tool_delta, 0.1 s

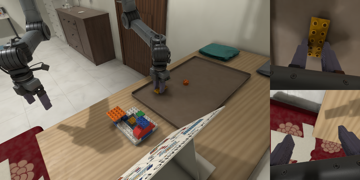R -441 421 494, 0 100 0, 91 1 -41, 94. L 93 527 682, 0 100 0, 66 0 -75, 31. Base. Camera 560, -5 61 79, 100 7 0

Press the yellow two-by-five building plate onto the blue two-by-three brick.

R500500500 L462520474500500473491 B500500500
